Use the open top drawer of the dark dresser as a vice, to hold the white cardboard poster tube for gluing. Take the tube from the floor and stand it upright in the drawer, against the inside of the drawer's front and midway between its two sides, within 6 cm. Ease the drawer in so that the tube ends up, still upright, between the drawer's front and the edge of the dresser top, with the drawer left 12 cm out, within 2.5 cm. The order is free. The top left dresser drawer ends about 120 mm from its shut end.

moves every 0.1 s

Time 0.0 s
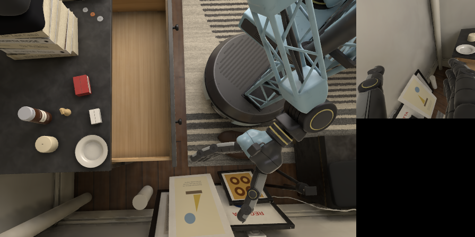C583 R530656232434538436446536576152t500408676i530590678m500590678r470590678e521559349

R500501500
R499508499498498500500t500503500i500497500m500497500r500497500
R498518497496496500500t500505500i500495500m500495500r500495500
R496529495493493499500
R497536493491490498500t500504500i500496500m500496500r500496500
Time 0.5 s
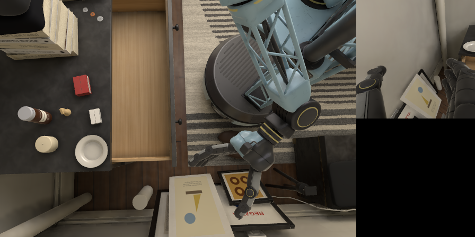C583 R529664229439534428442542570149t500413676i530585678m500585678r470585678e515566348

R496541492491488497500t500503500i500496500m500496500r500496500
R494545491493485496500t500503500i500496500m500496500r500496500
R492544490496484494500t500503500
R490540490499484492500t500503501
R491535489504484491500t500514504i500493502m500493502r500493502
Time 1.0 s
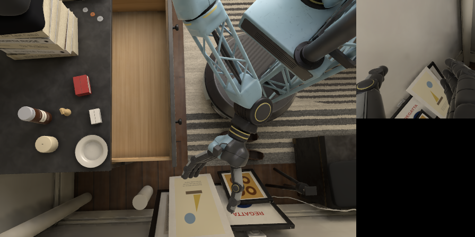C583 R526686223463534413432553550141t500417677i530581679m500581679r470581679e499590355

R492531488508486490500t500501499i500500499m500500499r500500499
R493526487511489490500t500507501i500496501m500496501r500496501e506484503
R494523487514492490500t500514501i500493501m500493501r500493501
R496520486516495491500t500496498i500502499m500502499r500502499
R499518486517499492500i500504499m500504499r500504499
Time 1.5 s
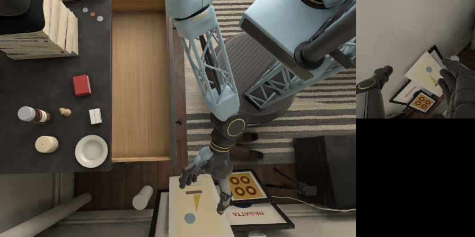C583 R523700216483557420433553552126t500426678i530576679m500576679r470576679e501585353

R502516486517503494500
R504515487516506497500e544459448
R505515489514510500500e541471450
R507516491512513502500t500499500e537481451
R509517492510515505500e532490453
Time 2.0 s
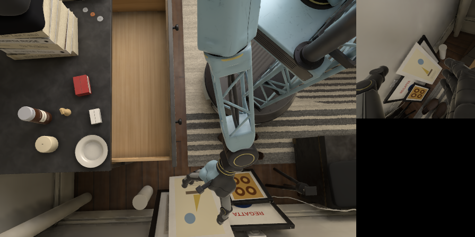C583 R526708211473575439445540573139t500418676i530580678m500580678r470580678e519572329

R510517494508516507500t500499500e529498454
R509518497506516508500
R509518499504516510500
R508519501502516512500
R508519502501515512500
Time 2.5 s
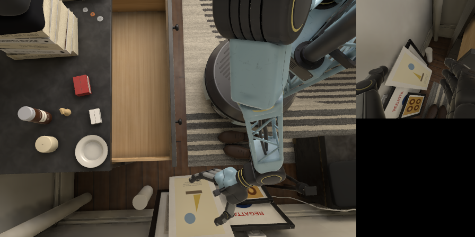C583 R530717210447572455462527589140t500417676i530580678m500580678r470580678e531577307

R506519504499514513500
R505520505497513514500
R503522506495513515500
R502522508494511515500
R501520509493509514500
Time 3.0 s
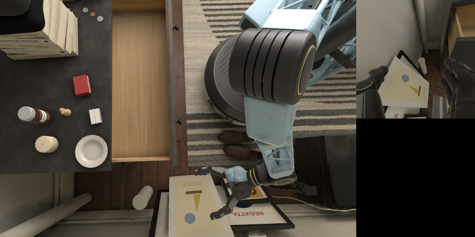C583 R531727213423554464476527593140t500417676i530580678m500580678r470580678e540594289

R500518508493508513500
R499515507494506511500
R499513507495505509500
R499508505496503507500
R500505502
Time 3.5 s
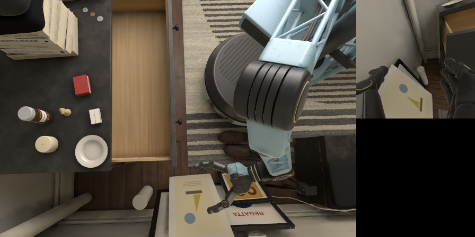C583 R530733216413537467479533592140t500417676i530580678m500580678r470580678e545608279

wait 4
R500501501
hold
hold
R501501500
hold
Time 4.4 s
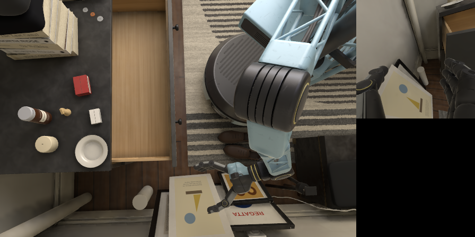C583 R530733216413537467479533592140t500417676i530580678m500580678r470580678e546609279

hold
R500502500
R500505500e502499500
R500509500e502503501
R500512500e501507501
R500515501e500510502
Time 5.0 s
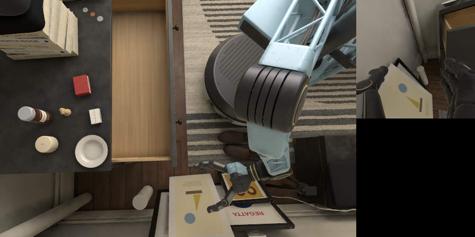C583 R530736216413537467479533592140t500417676i530580678m500580678r470580678e546612279

R500518500e500513501
R500522500e500517501
R500524500e500519501
R500528501e500522500
R500526500e500520500
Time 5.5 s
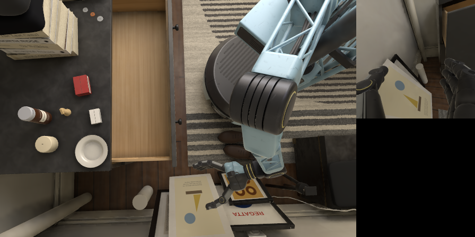C583 R530748217413537467479533592140t500417676i530580678m500580678r470580678e546623278

R500522500e500517501
R500520500e500515502
R500522500e499517502
R500523500e499518501
R500519500e500515501
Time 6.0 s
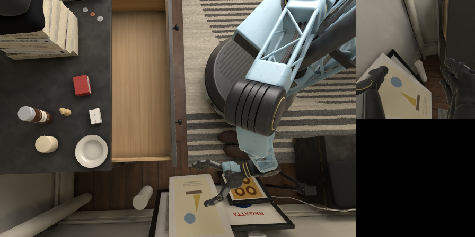C583 R530760216413537467479533592140t500417676i530580678m500580678r470580678e546635278

R500517500e500513502
R501520501e500515502
R500523501e500518501
R500522500e500517501
R500521500e500516501
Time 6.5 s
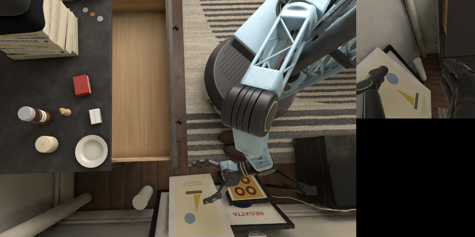C583 R530770216413537467479533592140t500417676i530580678m500580678r470580678e546646278

R500521500e500516501
R500519500e500514502
R500520500e500516502
R500523500e500518501
R500522500e500517501
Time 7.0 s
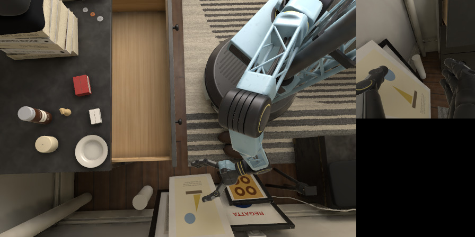C583 R530781216413537467479533592140t500417676i530580678m500580678r470580678e546657278

R501521500e500517501
R501521500e500517502
R500523500e500518501
R500522500e500517501
R500521500e500516501
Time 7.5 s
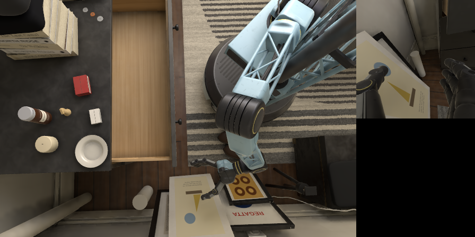C583 R530792216413537467479533592140t500417676i530580678m500580678r470580678e546668278

R500520501e500515502
R500521501e500516502
R500522500e500518502
R500524500e500519501
R500523500e500518501
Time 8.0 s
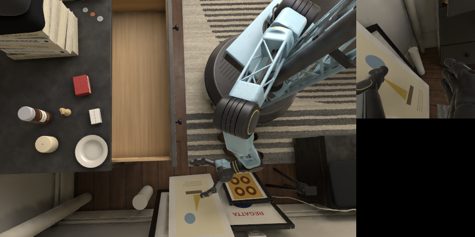C583 R530804217413537467479533592140t500417676i530580678m500580678r470580678e546679278

R500522500e500517501
R500521500e500516502
R500523500e500518501
R500522500e500517501
R500520500e500516501
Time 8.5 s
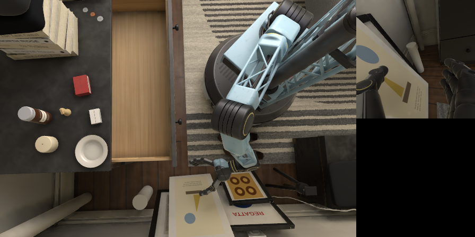C583 R530815216413537467479533592140t500417676i530580678m500580678r470580678e546691278

R500519500e500514502
R500521500e500516502
R500521500e500516502
R500519500e500515502
R500516500e500512503
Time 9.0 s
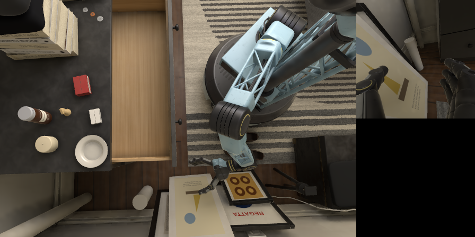C583 R530825216413537467479533592140t500417676i530580678m500580678r470580678e546701278

R500513501e500508502
R501509501e500504501
R501505500
hold
hold
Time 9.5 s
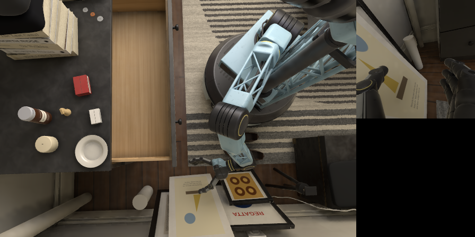C583 R530829216413537467479533592140t500417676i530580678m500580678r470580678e546705278

hold
R495506501499500503500t500504500i500498500m500498500r500498500
R490511502498499507500t500503501i500499500m500499500r500499500e494519499
R486515503497498510500t500514503i500494502m500494502r500494502e489531500
R483516504496498512500t500501500i500499500m500499500r500499500e494533497
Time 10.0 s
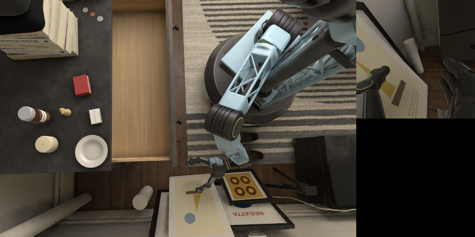C583 R525833217410527465474534591130t500424677i530577679m500577679r470577679e544713278

R481518503495496514500t500503501i500498500m500498500r500498500e501533493
R480519503494494516500t500513502i500493501m500493501r500493501e496538497
R476520504495492516500t500498499i500500499m500500499r500500499e491540502
R472520505495491515500t500504500i500498500m500498500r500498500
R467518503496490515500t500492498i500503499m500503499r500503499
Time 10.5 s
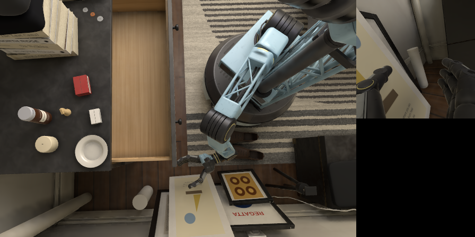C583 R512842218412499452454533583124t500427678i530574679m500574679r470574679e542733277

R464517501498489514500i500502499m500502499r500502499
R460516499501487512500t500495498
R457513498503486510500
R454510495506485508500e491503507
R453507491508485506500e492496506
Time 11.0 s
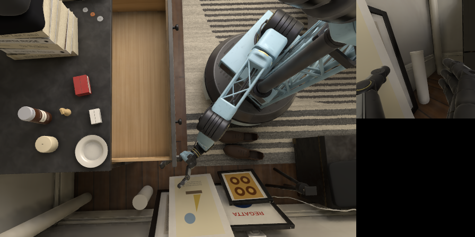C583 R490848215428485432430519569131t500422676i530576678m500576678r470576678e539745279

R452505487510487503500e490489507
R453504485512489501500e491485506
R459501484513491501500e492482503
R465500485512493500500e494481502
R472501488511495499500e495483503
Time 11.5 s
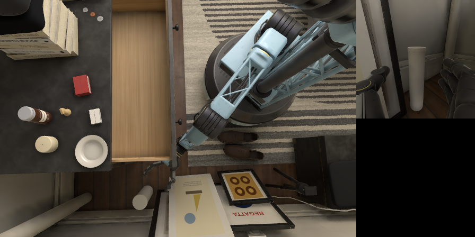C583 R470849206442497419419504558131t500422676i530576678m500576678r470576678e535742281

R478497490508496499500e497483502
R488500495505498499500
hold
hold
hold
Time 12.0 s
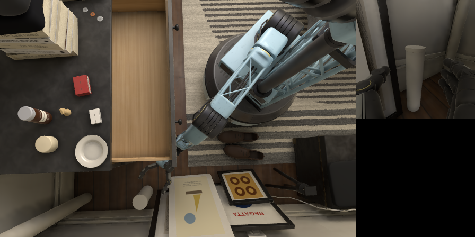C583 R465849204444502417417501556131t500422676i530576678m500576678r470576678e534739282

R493502490500501501500t500505500i500496500m500496500r500496500
R485504480499503502500t500509500i500493500m500493500r500493500
R482505475498503502500t500512500i500490500m500490500r500490500
R482505475498503502500t500510500i500489500m500489500r500489500e504520498
R481505475499503502500i500488500m500488500r500488500
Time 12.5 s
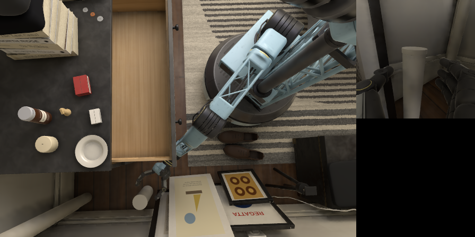C583 R458851193441498420420500559109t500433676i530565678m500565678r470565678e535747282

R482505475499502501500t500505500i500488500m500488500r500488500
R483505478t500505500i500488500m500488500r500488500
R484504481t500507500i500488500m500488500r500488500
R486504484t500508500i500488500m500488500r500488500
R488503486t500509500i500489500m500489500r500489500
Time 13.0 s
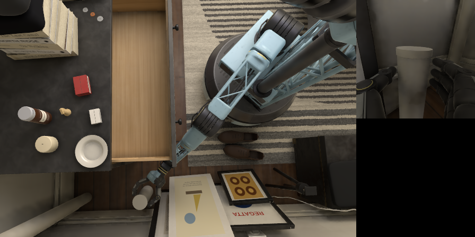C583 R450853182440497420420500560083t500441676i530547678m500547678r470547678e535759284

R493502491t500510500i500495500m500495500r500495500
Rt500510500i500496500m500496500r500496500
Rt500504500
Rt500516499i500490499m500490499r500491499
Rt500528495i500484497m500484497r500484497
Rt500533494i500482497m500482497r500482497
Rt500534493i500480496m500481496r500481496
Rm500480496
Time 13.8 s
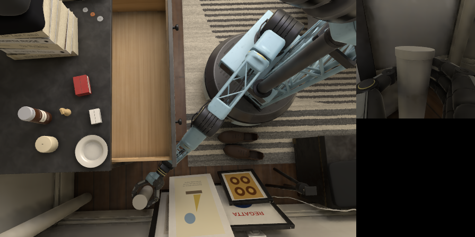C583 R448853180440497420420500560070t500448675i530542678m500541678r470541678e535761284

R500500501
R502493502500502501500
R505484505500504502500e504473491
R509477511500508502500e506464487
R512476517499512501500
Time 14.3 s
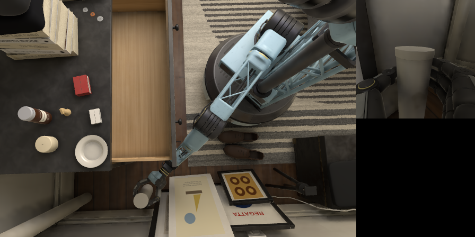C583 R451846184433496426426498567070t500448675i530541678m500541678r470541678e537753282

R515482525499515500500
R517488531499517499500
R513483535500519499500e505463494
R507472535500519499500
R502459530499518500500
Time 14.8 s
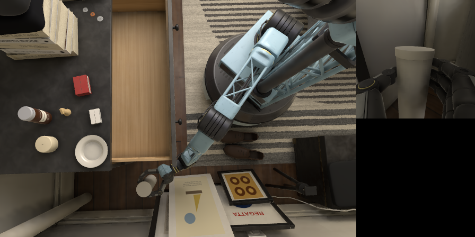C583 R456835202414497449449499586070t500448675i530541678m500541678r470541678e539735279

R499451523499517501500e504451501
R498446514499515501500e506450502
R498446508499513500500e507452503
R498451505500511500500
R499459502500508500500
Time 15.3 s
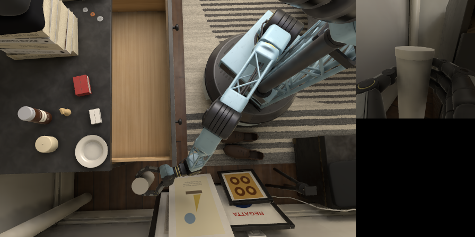C583 R455809209405497470470499595070t500448675i530541678m500541678r470541678e541712280

R499476501499505501500
R499491501
R500499500500501500500
hold
hold
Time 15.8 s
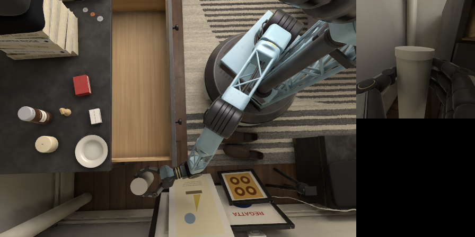C583 R455804209404497473473500596070t500448675i530541678m500541678r470541678e542707281

R502485498499502500500
R503467497499504500500
R503453496499506500500e511462506
R502450498500506499500e512459508
R501445499500505499500e511456512
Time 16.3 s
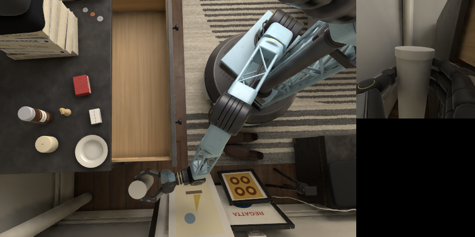C583 R456785208402497481481500598070t500448675i530541678m500541678r470541678e545695283

R498443502500505500500e509456515
R497443502500504500500e509458516
R497444502500503500500e510460517
R498444502500503500500e511462518
R499444502499503500500e512463518
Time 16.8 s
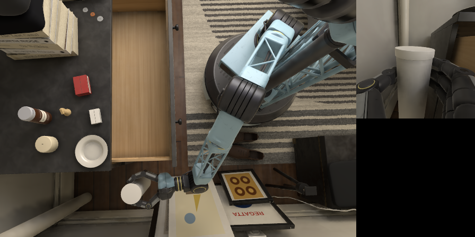C583 R455755209401498487487500599070t500448675i530541678m500541678r470541678e550674291

R500443502499503500500
R501444501500503501500
R502444501500503501500
R503444501500503500500
R504443502499503500500
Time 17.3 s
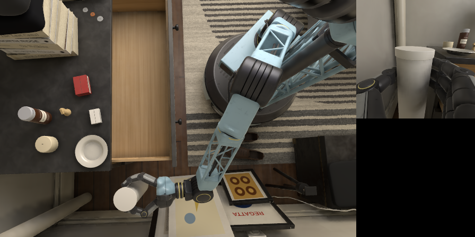C583 R455724210400497492492500600070t500448675i530541678m500541678r470541678e555658301

R505444502500503500500e517472517
R505444503500502500500e518474517
R505444504500502501500e516476518
R506445505499503501500e514478517
R507445505499503500500e508480520
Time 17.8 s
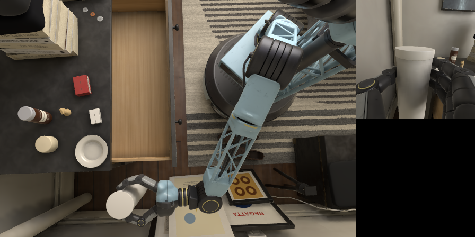C583 R458695212400497497497501600070t500448675i530541678m500541678r470541678e563646310

R508444507500503500500e497483526
R506445510500503500500e496484527
R507446513500503501500e499484525
R509446516500504501500e502484524
R508450522500505500500
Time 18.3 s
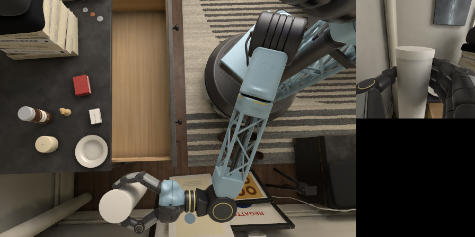C583 R462666219400497503503500600070t500448675i530541678m500541678r470541678e562637322

R509454527499505501500e511482524
R509463536499506501500e509482528
R508474544500507500500e505483532
R507487548500507500500e504485532
R506496549500507500500e508486529
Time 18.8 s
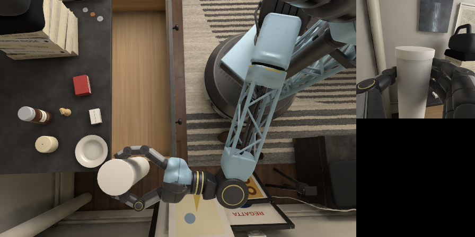C583 R466651240401497514514501599070t500448675i530541678m500541678r470541678e565628338

R505503549500508500500e507488527
R506507548500508500500e506489526
R504512549500508500500e509490523
R504515550499508500500e517488519
R505519552499508500500e520488517
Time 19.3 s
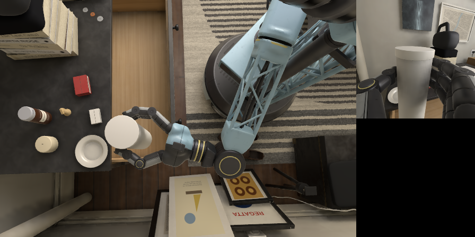C583 R467656267404497526526501597070t500448675i530541678m500541678r470541678e570622351

R506521552500508500500e519490517
R504523552500508499500
R504523551500508499500
R504524551500508499500
R504526551499508499500
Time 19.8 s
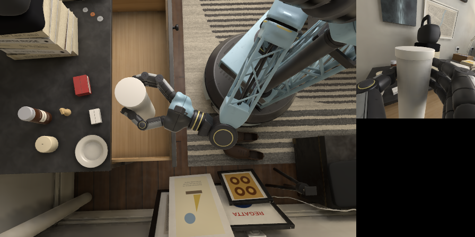C583 R469667294408496538538501592070t500448675i530541678m500541678r470541678e578617359

R504526551499508500500
R505527550500507500500
R504527550500507499500
R505527549499508499500
R504525546499507499500
